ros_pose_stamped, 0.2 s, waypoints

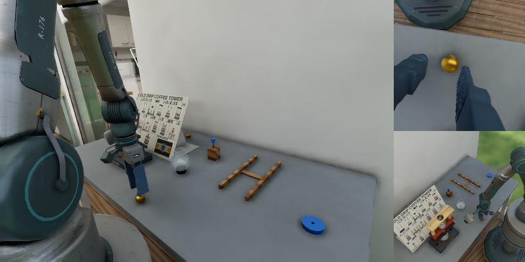R 329 158 56, 0 0 -100, 33 94 0, 46. Base. Camera -23 -320 423, 79 51 -34, 52 -85 -7
pose: {position: {x: 0.3288, y: 0.1576, z: 0.0557}, orientation: {x: 0.167, y: 0.986, z: -0.002, w: 0.000}}
gripper: {position: 0.0456}
base: {forward: 0.0000, left: 0.0000, turn_left: 0.000}

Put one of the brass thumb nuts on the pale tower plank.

pose: {position: {x: 0.3272, y: 0.1580, z: 0.0437}, orientation: {x: 0.167, y: 0.986, z: -0.002, w: 0.000}}
base: {forward: 0.0001, left: 0.0002, turn_left: 0.000}
